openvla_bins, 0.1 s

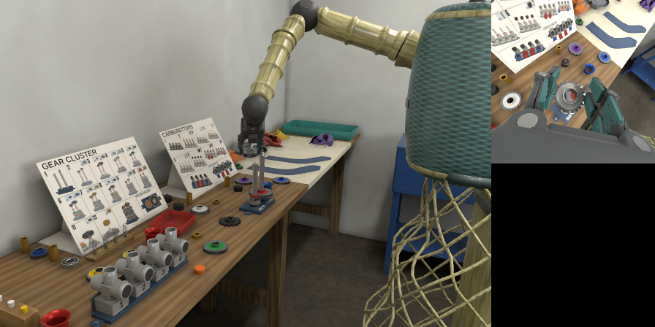R 17 -64 1496, -6 50 86, 100 0 6, 53. Base. Camera 601, 2 -96 -28

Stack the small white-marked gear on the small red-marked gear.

133 134 127 128 128 128 100 128 128 128
